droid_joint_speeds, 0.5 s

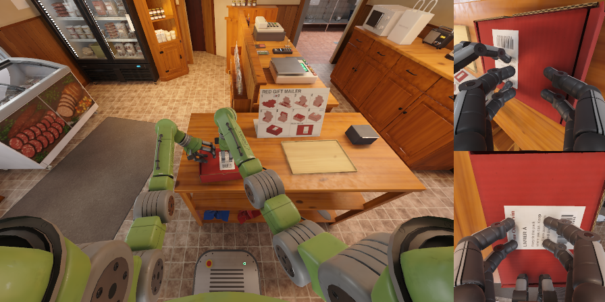R joints -22 23 48 32 47 -130 -118, 586 5 958, 0 0 -100, -99 -11 0, 39, tips 19 -27 146, 18 28 147, -18 28 147, -18 -26 146. L joints 6 4 59 40 84 -127 -36, 572 91 970, 4 -62 -79, -8 78 -62, 38, tips 19 27 146, 18 -28 147, -18 -28 147, -18 26 146. Torso joints 761. Base. Head 0 52. Camera 109 1 1601, 62 0 -79, 0 -100 0

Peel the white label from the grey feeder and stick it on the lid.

[-0.02, -0.23, 0.19, 0.09, 0.06, -0.08, 0.08, 0.68, 0.000, 0.000, 0.000, 0.000, 0.000, 0.000, 0.000, 0.000, 0.000, 0.000, -0.002, 0.000, 0.00, 0.00, -0.01, 0.00, 0.00, 0.01, 0.00, 0.68, 0.000, 0.000, 0.000, 0.000, 0.000, 0.000, 0.000, 0.000, 0.000, 0.000, 0.002, 0.001, -0.001, 0.000, 0.000, 0.000, 0.00, 0.00]
